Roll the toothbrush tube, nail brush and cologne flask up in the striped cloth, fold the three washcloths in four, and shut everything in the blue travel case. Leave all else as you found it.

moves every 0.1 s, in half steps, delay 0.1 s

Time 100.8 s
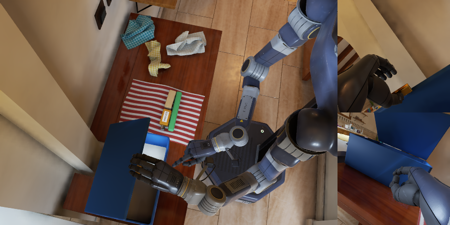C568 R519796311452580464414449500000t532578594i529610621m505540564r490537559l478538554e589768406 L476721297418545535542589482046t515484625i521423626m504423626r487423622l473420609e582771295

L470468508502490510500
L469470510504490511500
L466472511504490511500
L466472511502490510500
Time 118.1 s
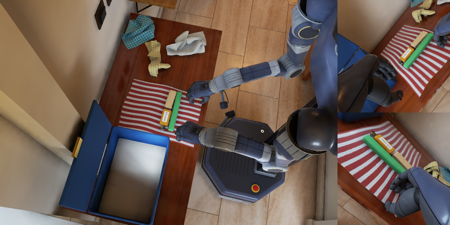C568 R532803384499600499400499506027t515526625i521568626m504567625r488568622l472571609e629771413 L521774335499600501584501446036t515478624i521428626m504428625r487427622l473425609e599772312

Rt500505500i500492499m500495500r500494500l500494500
Rt500505500i500492499m500495500r500494500l500495500
Rt500505500i500492499m500494500r500494500l500494500
Rt500505500i500493500m500494500r500494500l500494500
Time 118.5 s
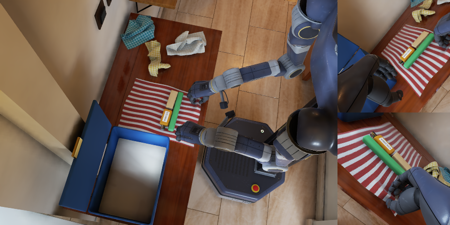C568 R532803384499600499400499506014t515532625i521560626m504561626r488560622l472563609e629771413 L521774335499600501584501446036t515478624i521428626m504428625r487427622l473425609e599772312

Rt500506500i500494500m500494500r500494500l500494500
Rt500506500i500493500m500494500r500494500l500494500
Rt500506500i500492499m500494500r500494500l500494500
Rt500506500i500492498m500494500r500494499l500494500
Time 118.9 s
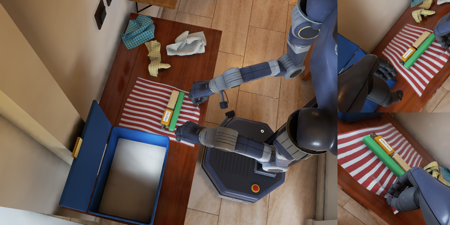C568 R532803384499600499400499506001t515538625i521554626m504554626r488553622l472556610e628772413 L521774335499600501584501446036t515478624i521428626m504428625r487427622l473425609e599772312

Rt500508499m500494499l501495500
R506506501t501513496i499491497m501496498
Rt502525490i498485494m501493496r500499500
Rt504535482i497479490m501490494
